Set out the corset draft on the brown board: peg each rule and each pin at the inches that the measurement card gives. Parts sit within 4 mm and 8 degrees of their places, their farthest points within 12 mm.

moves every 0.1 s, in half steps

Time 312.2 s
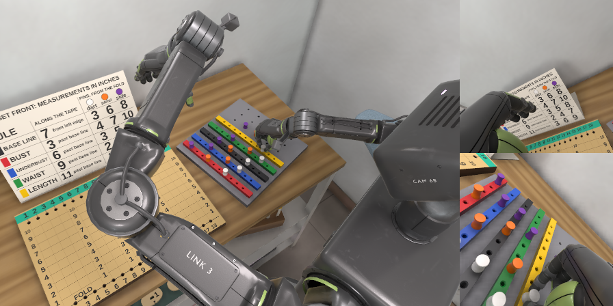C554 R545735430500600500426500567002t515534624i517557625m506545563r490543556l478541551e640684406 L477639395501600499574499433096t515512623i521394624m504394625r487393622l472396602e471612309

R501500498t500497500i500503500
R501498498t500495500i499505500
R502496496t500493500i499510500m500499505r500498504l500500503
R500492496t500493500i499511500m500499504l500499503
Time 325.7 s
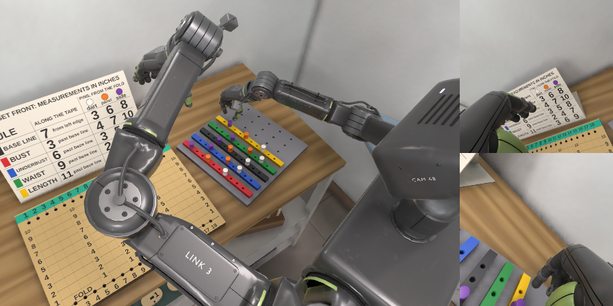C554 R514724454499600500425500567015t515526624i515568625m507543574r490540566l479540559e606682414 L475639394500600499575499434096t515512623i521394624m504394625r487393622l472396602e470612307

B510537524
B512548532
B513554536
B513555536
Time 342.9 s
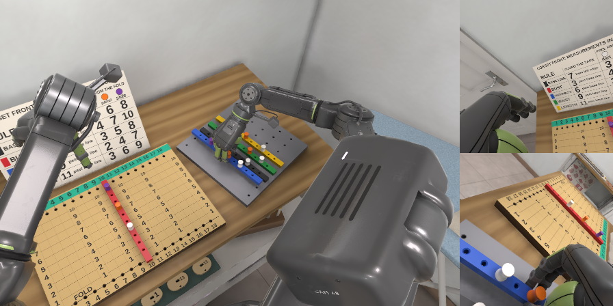C554 R514731416500600500432500426013t515532625i524560625m506560626r490540560l479539554e591667400 L430639351501600500585499447096t515512623i521394624m504394625r487393622l472396602e440612265

R499472497502500501500r500501497l500501498
R495448493503502504500
R473450474505504504500
R447468452503506504500r500501498l500501498
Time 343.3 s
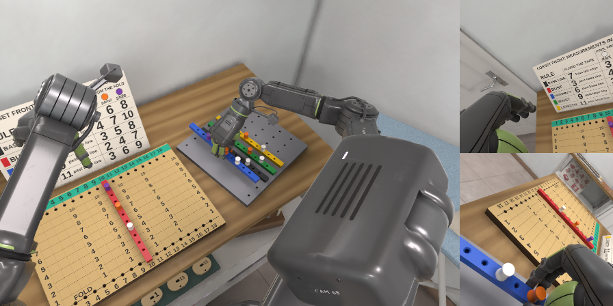C554 R510723413498600503431500428013t515532625i524560625m506560626r490541558l479540553e593664401 L431639351501600500585499447096t515512623i521394624m504394625r487393622l472396602e440612264

R428482438501508503500
R420492435499508502500
R420496435500508500500m500490496r499501499l500501500
R421498433500508500500e444528497
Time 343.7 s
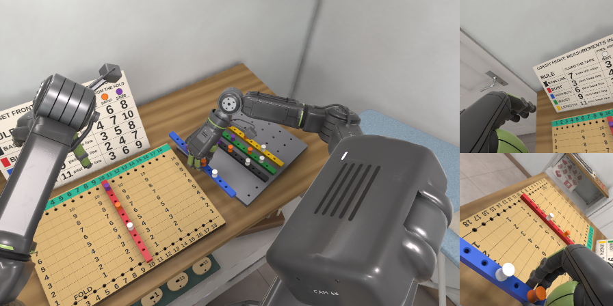C554 R493722399498600503427500432013t515532625i524560625m506560626r490542556l478542551e584671400 L430639351501600500585499447096t515512623i521394624m504394625r487393622l472396602e440612265

R423496434500508500500
R423496434499508502500
R422496436501508503500
R422498436502508501500
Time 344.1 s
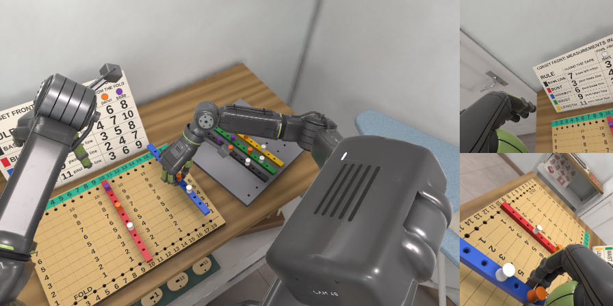C554 R476722386498600503423500436013t515532625i524560625m507560626r490542556l478542551e570677398 L430639351501600500585499447096t515512623i521394624m504394625r487393622l472396602e441612265

R421496433500510500500
R424500437499510502500
R436518445501506503500
R450536456502504501500
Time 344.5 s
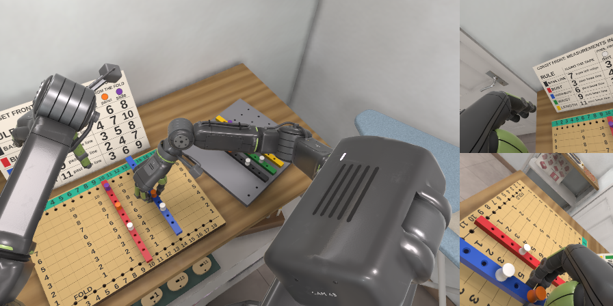C554 R460725373498600503419500441013t515532625i524560625m507560626r490542556l478542551e555682393 L430639351501600500585499447096t515512623i521394624m504394625r487393622l472396602e441612265

R472546475500504500500
R491544491
R504528497
hold
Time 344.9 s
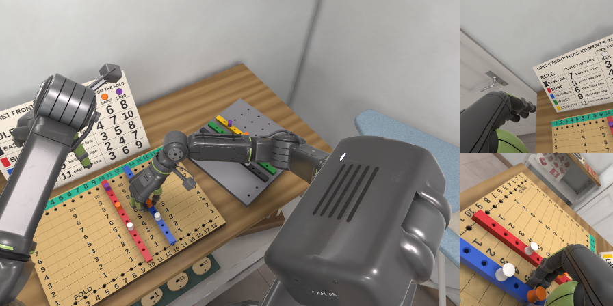C554 R458733371498600502418500442013t515532625i524560625m507560626r490542556l478542551e552686389 L430639351501600500585499447096t515512623i521394624m504394625r487393622l472396602e441612265

hold
hold
R501500498501500503500
R503502499502500505500
